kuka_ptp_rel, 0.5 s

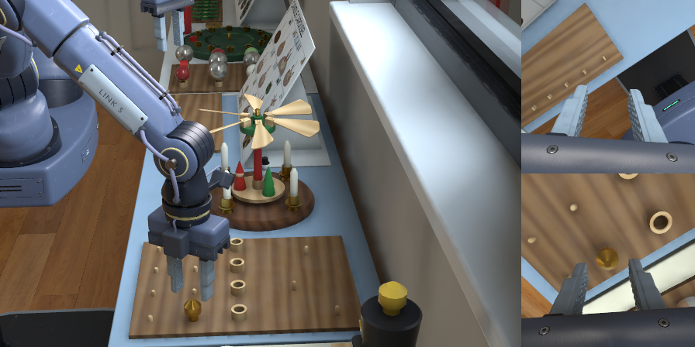R joints 55 35 17 89 -34 48 -81, 390 -529 67, 0 0 -100, 86 -50 0, 40. L joints -27 12 1 116 -20 63 -2, 340 107 251, 0 0 -100, -66 -75 0, 40. Torso joints 505. Base. Camera 443 -1518 743, 5 90 -44, 100 -6 -1

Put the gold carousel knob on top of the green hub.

R: PTP_REL {A1 -0.05, A2 1.24, A3 -0.49, A4 -0.13, A5 -0.52, A6 -1.13, A7 0.30}
L: PTP_REL {A1 0.06, A2 -0.21, A3 -0.10, A4 0.16, A5 0.06, A6 0.04, A7 0.50}
